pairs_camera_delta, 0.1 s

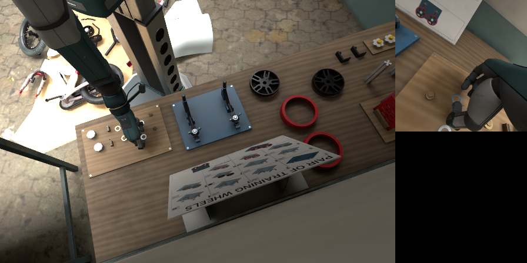R -197 20 875, 20 31 93, 16 92 -35, 16, tips 17 25 106, 17 69 107, 6 43 74. Base. Camera 825, -7 -34 -94

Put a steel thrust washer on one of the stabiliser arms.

position x=+1 y=+3 z=+10 rotation rx=-0.1 ry=+0.1 rz=+0.0 grip=-1 thumb thumb_x=+0 thumb_y=+0 thumb_z=+0 index index_x=-1 index_y=+0 index_z=+1 | base forward=+0 left=+0 turn_left=+0.0
